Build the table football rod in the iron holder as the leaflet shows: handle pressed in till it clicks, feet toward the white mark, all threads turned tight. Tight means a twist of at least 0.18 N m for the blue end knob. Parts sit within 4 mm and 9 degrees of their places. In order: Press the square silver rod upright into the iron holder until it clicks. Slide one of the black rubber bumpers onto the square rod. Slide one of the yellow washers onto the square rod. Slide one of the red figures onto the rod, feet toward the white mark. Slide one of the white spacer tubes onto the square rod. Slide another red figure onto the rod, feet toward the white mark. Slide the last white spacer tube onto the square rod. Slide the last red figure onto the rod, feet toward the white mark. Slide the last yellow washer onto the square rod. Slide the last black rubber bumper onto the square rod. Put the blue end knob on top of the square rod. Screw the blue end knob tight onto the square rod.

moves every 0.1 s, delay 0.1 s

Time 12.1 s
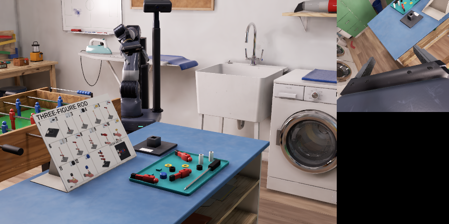C515 R460585826546566440417507444110e442554945

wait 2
B499503498
B498507496
B497511493
R500500500 B497514491
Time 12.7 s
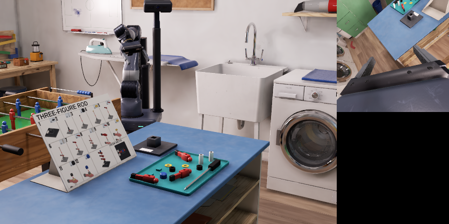C515 R460585826546566440417507445110e444554945

B496517490
B495521488
B494525485
B493527483
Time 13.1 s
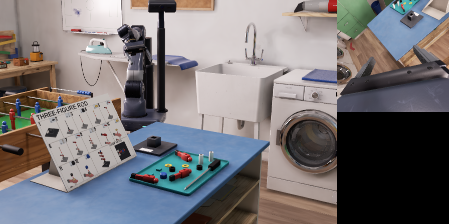C515 R464585827544566439415507447110e452554945

B493530482
B492533480
B491537478
B491540476
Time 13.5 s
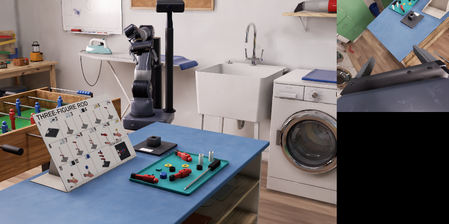C515 R472585827541566437413507452110e466554946

B491542474
B489546472
B488549471
B488551469
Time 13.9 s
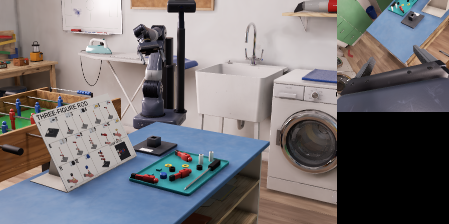C515 R483585826536566434409507459110e486554946

B488553467
B488555467
B487558465
B487561463
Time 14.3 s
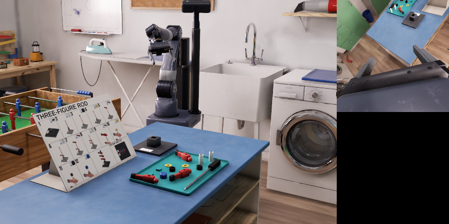C515 R497585825529566430406507468110e511554943

B486563462
B486563462
B486564461
B485566460
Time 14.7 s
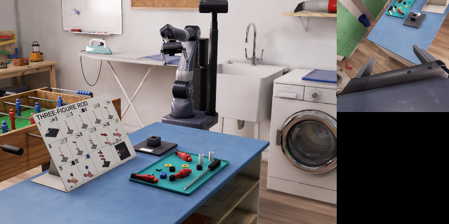C515 R512585821521566427403507479110e541554937

B485568459
B485570458
B485572456
B485571457
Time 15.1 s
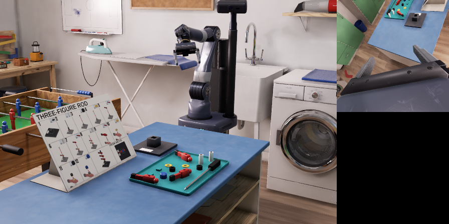C515 R529585815511566425401507491110e572554927

B484574455
B484573456
B484574455
B484575455
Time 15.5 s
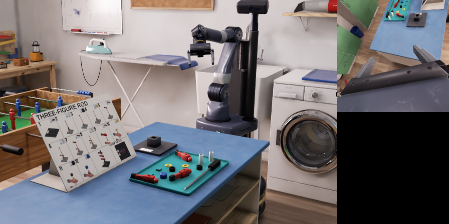C515 R545585807501566425400507505110e603554911

B484574456
B484573456
B484573456
B484574455
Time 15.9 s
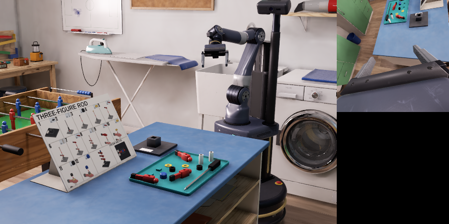C515 R561585795491566425402507518110e632554891

B484575455
B484573456
B485572456
B485571457
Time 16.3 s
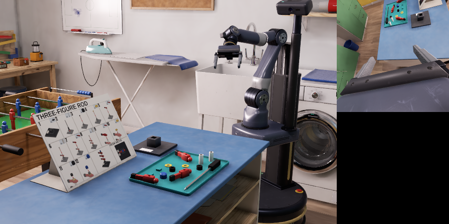C515 R575585782481566427405507531110e658554868

B485571457
B485568459
B485566460
B485566460
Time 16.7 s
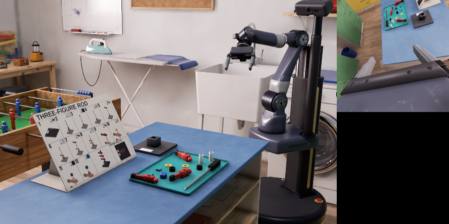C515 R586585768472566430410507543110e680554842

B486564461
B487561463
B487560464
B487559465
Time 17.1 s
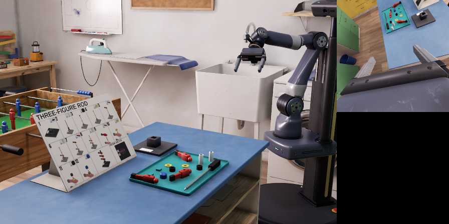C515 R595585754464566434416507554110e697554817

B487556466
B488553468
B488551469
B489547471
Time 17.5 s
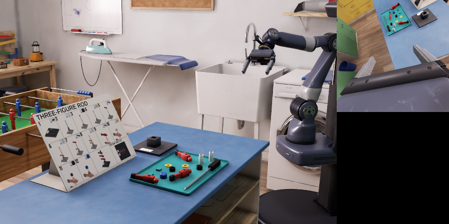C515 R602585741457566438422507562110e709554792

B490546472
B490543474
B491540476
B491536478
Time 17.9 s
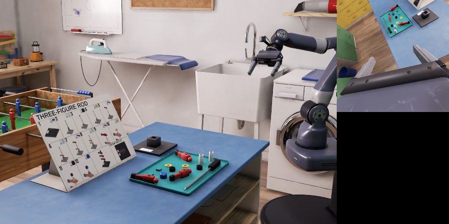C515 R605585730452566442428507569110e717554772

B492534479
B493531481
B494527484
B494524486
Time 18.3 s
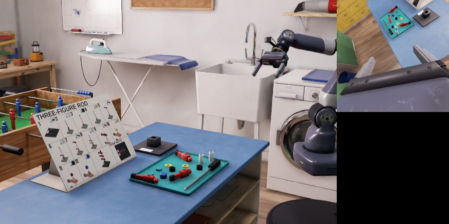C515 R608585721448566445432507573110e722554757

B495521487
B496517489
B496513492
B497510494
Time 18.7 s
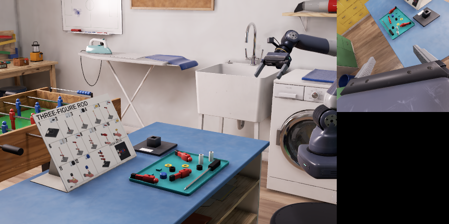C515 R609585716446566447435507576110e725554747

B498507496
hold
B500503498
B502509494
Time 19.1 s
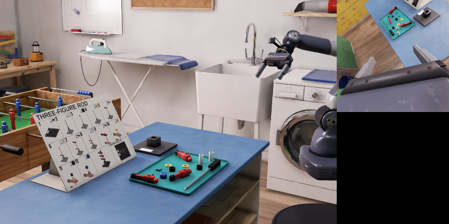C515 R610585714445566448436507577110e726554743

B503517489
B505525484
B507534478
B508541473
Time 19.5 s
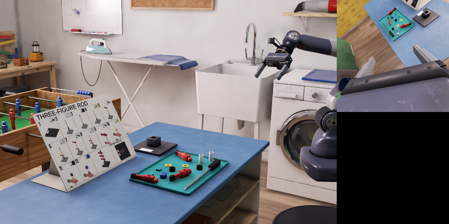C515 R607585711444566450438507578110e724554736

B509547469
B511553465
B513559462
B514563459
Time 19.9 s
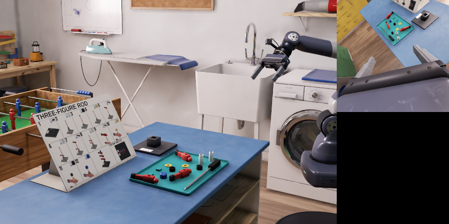C515 R600585700439566455446507584110e719554715

B514566457
B514567456
B515569455
B515568456
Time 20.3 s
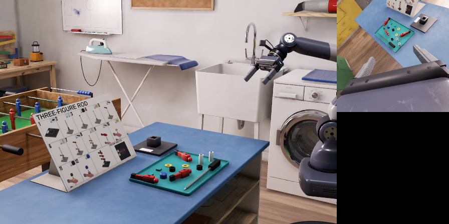C515 R588585686434566463457507590110e707554685

B515567456
B514566457
B513562460
B512558462
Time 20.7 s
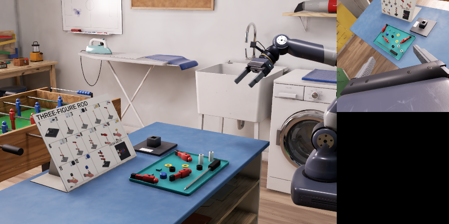C515 R574585674430566472469507595110e692554657

B510550467
B509544471
B508538475
B506531480
